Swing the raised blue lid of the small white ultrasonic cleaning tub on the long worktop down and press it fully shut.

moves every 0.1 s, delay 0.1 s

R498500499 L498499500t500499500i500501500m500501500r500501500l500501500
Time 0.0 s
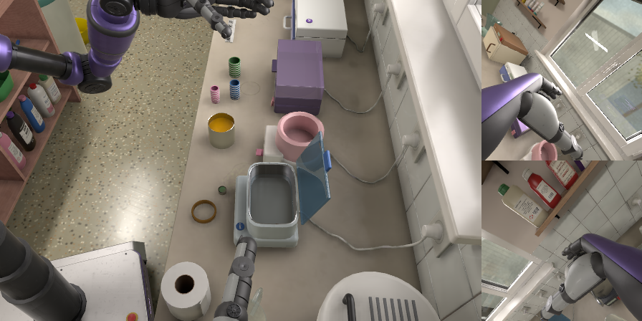C552 R517629292549517586583523448168t526482716i537682718m507683719r478684713l451681680e397705193 L499645479582516445445497417168t526518716i537318718m507317719r478316713l451319680e359733524

R498499499 L499499498501500500500t500497501r500503500l500502501
L500499496502501500500t500486503i500508502m500506500r500506500l500504502
L503500493505502501500t500496501i500505501m500505500l500502501
L505500489508504502500t500499500i500502500m500500501r500505500l500502501
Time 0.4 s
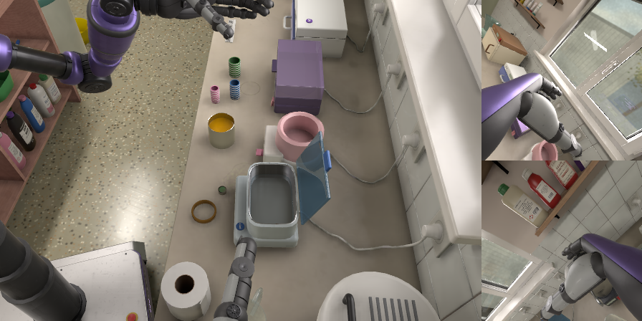C552 R517629292549517586583523448168t526482716i537682718m507683719r478684713l451681680e397705193 L499645478581519445444500417159t526509719i537324720m507322719r478322713l451323682e360732525

L508501484511505503500t500495501i500504501m500501501r500504500l500503502
L510501479512505503500t500497500i500503500m500504500r500504500l500499500
L512502473513505504500t500497499i500504499m500509499r500505500l500504502
L514503469513505504500t500500499i500502499m500504499e522479500
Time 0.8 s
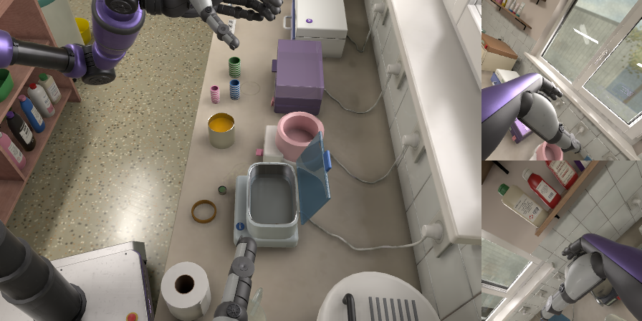C552 R517629292549517586583523448168t526482716i537682718m507683719r478684713l451681680e397705193 L504648469576532443437511423153t527507718i537328720m507326719r478327713l451325683e366724528

L516504466513505503500t500497500i500504500m500505500r500505500l500505502e522479498
L517504465512505503500t500498500i500502500m500501500r500505500l500503501e523480494
L516504464512506503500t500492501i500505501m500503500r500505500
L516503463513506503500t500498500i500504500m500504500r500504500l499499500
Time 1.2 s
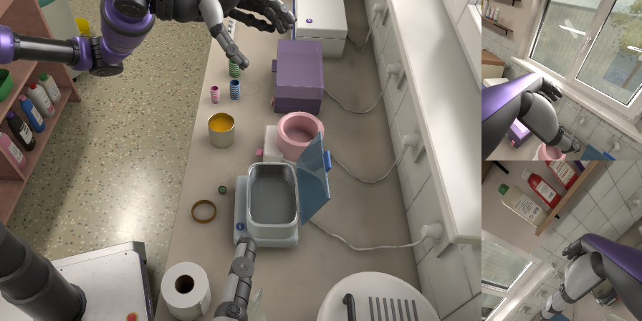C552 R517629292549517585582523448168t526482716i537682718m507683719r478684713l451681680e397705193 L512651454569547445431521431146t527503718i537332720m507330719r478334713l453338689e376715527

L517504462513506503500t500497500i500505500m500505500r500505500l498499500
L517503462512505503500t500498499i500504499m500506500r500505500l499500500e526478486
L517503462512505503500t500492499i500504500m500505500r500505500l500504501
L517503463512505502500t500496500i500505500m500506500r500505500l500503501
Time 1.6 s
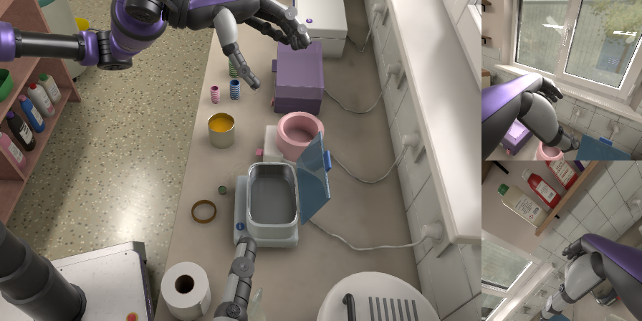C552 R517629292549518585582523448168t526482716i537682718m507683719r478684713l451681680e397705193 L519654439562561450424529442133t527497718i537339719m507337719r478340713l452338689e387704521

L517504463512506502500t500495500i500506500m500505500r500505500l500504502
L516505463512506503500t500495500i500505500m500506500r500505500e522477480
L516504463512505502500i500505500m500505500r500505500l500506501e522476479
L516503463512505502500t500495500i500506500m500506500r500505500l500503500e521477477
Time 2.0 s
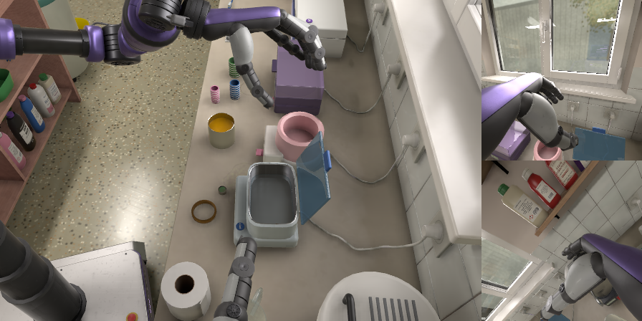C552 R517629292549517585582523448168t526482716i537682718m507683719r478684713l451681680e397705193 L527657424554573457418535455120t527491718i536345719m507344719r478346713l453346692e397693513

L515505465512505502500t499495500i500505500m500505500r500505500l499501499e520478476
L514504466512505502500t500494500i500505500m500506500r500505500l499497498
L513505469512505501500i500505500m500505500r500505500l498495498
L512505471512505501500t500495500i500505500m500506500r500505500l498495498
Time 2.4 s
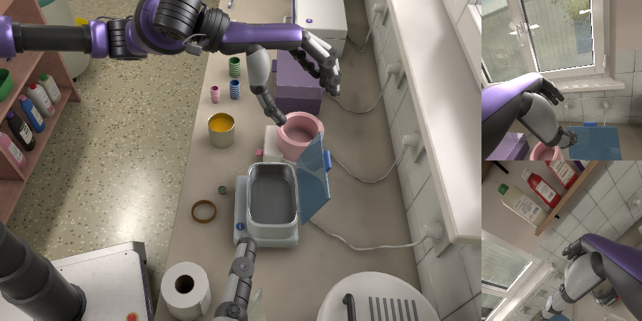C552 R517629292549517585582523448168t526482716i537682718m507683719r478684713l451681680e397705193 L534661411547583468413537468106t527485718i536353719m507351719r479353713l454354694e405682503

L511505473512505501500t500495500i500505500m500505500r500505500l498501497
L510505474512505502500t500495500i500505500m500506500r500505500l498489497
L509505477512505502500t500495500i500505500m500505500r500505500e510480479
L508505479511505501500t500495500i500505500m500505500r500505500e509481480
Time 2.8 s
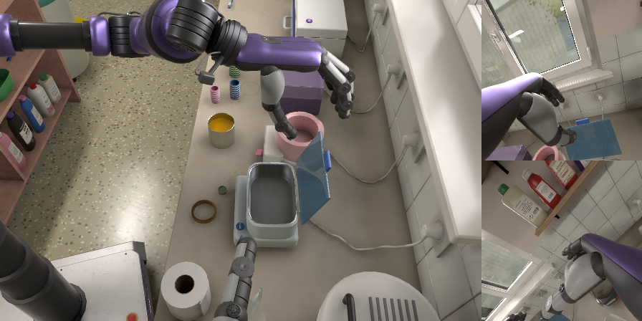C552 R517629292549517585582523448168t526482716i537682718m507683719r478684713l451681680e397705193 L539665401540590482409537483094t527479718i536359719m507358719r479359713l451344691e411671494

L506505481510505501500t500496500i500505500m500505500r500505500
L505505484510505501500t500495500i500505500m500505500r500505500
L504505486508504500500t500491500i500505500m500505500r499505500
L503505488507503500500t500497500i500505500m500505500r499504500
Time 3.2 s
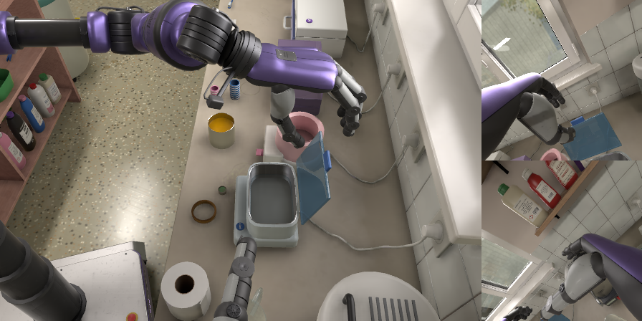C552 R517629292549517585582523448168t526482716i537682718m507683719r478684713l451681680e397705193 L541668395535593493407535495080t527472718i536366719m507365719r478366713l451343691e414664486

L502504489505503500500t500497500m500505500r500503500e503494488
L502502492504502500500t499498500e502490493
L500502494503502500500e502490495
L499500496t500497500i500503500m500501500l501501500e501491499
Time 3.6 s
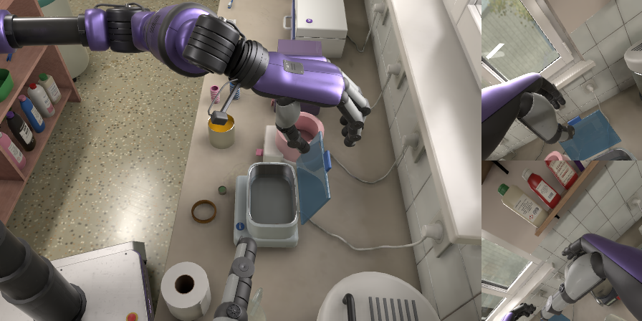C552 R517629292549517586583523448168t526482716i537682718m507683719r478684713l451681680e397705193 L543670392534594500406534501073t526468718i536369719m507370719r478368713l451343691e415658483

L499500498500501499500t501491499i500507500m500503500e501494500
Lt500499500i500501500m499500500l500509500e501501498
Li501497500l499517501
Lm500498500
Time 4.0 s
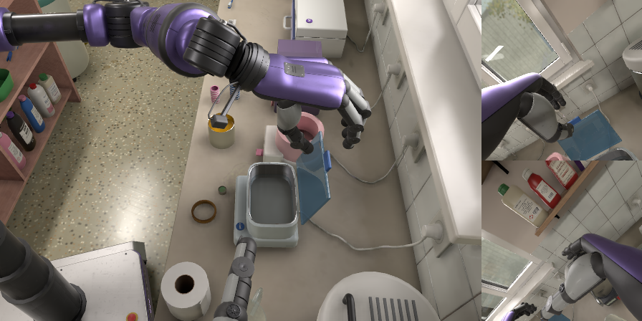C552 R517629292549517586583523448168t526482716i537682718m507683719r478684713l451681680e397705193 L543670392534594500406534502068t526465717i536371719m507370719r478369713l452354691e415656484

L498498499l499508500
L498498499500500500500l501506499
L498500499r500502500l501502499
L499506499t500495500i500503500m500502500l500504500
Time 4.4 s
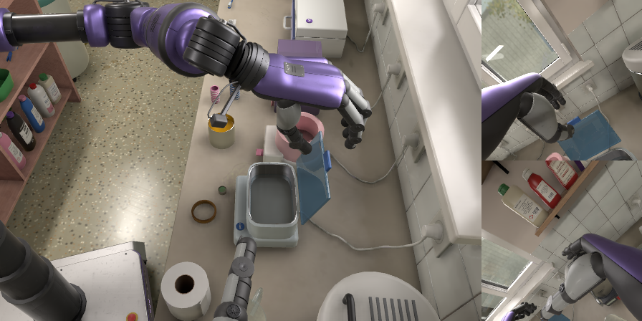C552 R517629292549517586583523448168t526482716i537682718m507683719r478684713l451681680e397705193 L543670392534594499406534502071t526466718i537369719m507370719r478369713l452364691e415656484

L499514499t500496500i500504500m500504500r500504500l500504500
L500523500t500501500i499500500m499500500l500505500
L500529500t500494499i500503500m500502500r500505500l500506500
L500531500t500496500i500504500m500504500l500504500e498519499
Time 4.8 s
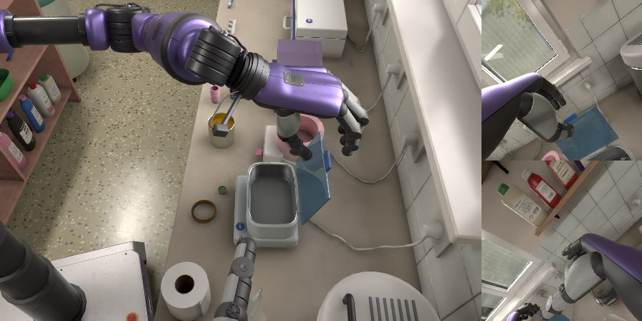C552 R517629292549517586583523448168t526482716i537682718m507683719r478684713l451681680e397705193 L544679392534594500406534502065t526463717i537372719m507372719r478374713l452370691e415662485

L498528499i500505500r500505500l500505500
L496521500t500498500i500505500m500505500
L492516500t500497500i500505500m500505500r500505500l500505500
L490510500t500496500i500505500m500505500
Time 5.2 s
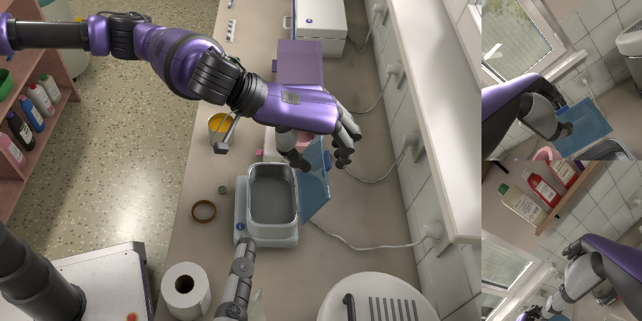C552 R517629292549517586583523449168t526482716i537682718m507683719r478684713l451681680e397705193 L543689392535594499406535501053t527458717i537379719m507379719r478379713l452375691e413668487

L488505500t500497500i500505500m500505500r500505500l500505500
L486498500t500496500i500504500m500505500
L485494500t500496500i500505500m500505500r500504500l500505500
L483492500t500496500i500504500m500504500r500503500
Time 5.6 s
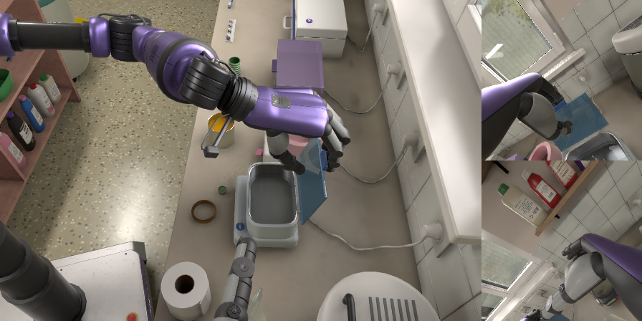C552 R517629292548517586583523449168t526482716i537682718m507683719r478684713l451681680e397705193 L537690392536593499407536501042t527453718i537385719m507385719r478384713l452381691e412671490

L481493500t499496500i500505500m500505500r500505500l500505500e500497503
L478493499t499496500i500504500
L475494500t500496500i500505500m500505500r500505500l500505500
L472496500t500496500
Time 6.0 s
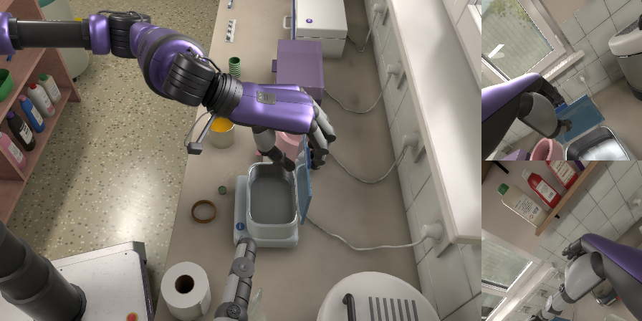C552 R517629292548517586583523449168t526482716i537682718m507683719r478684713l451681680e397705193 L529687392536593499407536501031t526448718i537391719m507391719r478390713l452387691e411671494

L470500500501500501500t500496500
L467507500501501500500t500498500i500501500
L466515500501501500500t500499500i500499500m500499500r500499500l500498500e493515512
L467521500501500500500e492517512
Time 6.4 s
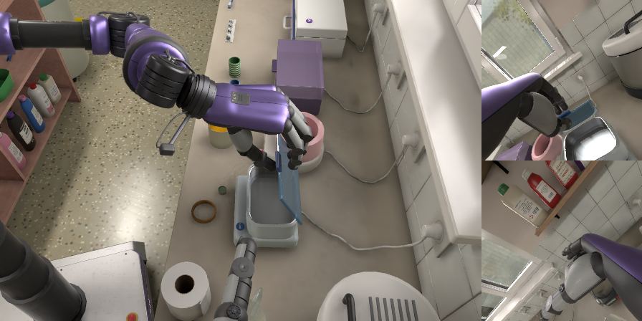C552 R517629292548517586583523449168t526482716i537682718m507683719r478684713l451681680e397705193 L516690392539592499408539502026t526445718i537393719m507392719r478392713l452388691e408676499

L470524500501500500500t500502500i500497500m500497500r500497500l500497500e491519510
L473527500501500500500e490522510
L477528500501500499500t500504500i500496500m500496500r500496500l500496500e490522508
L482530500501500499500m500497500r500497500e490522507
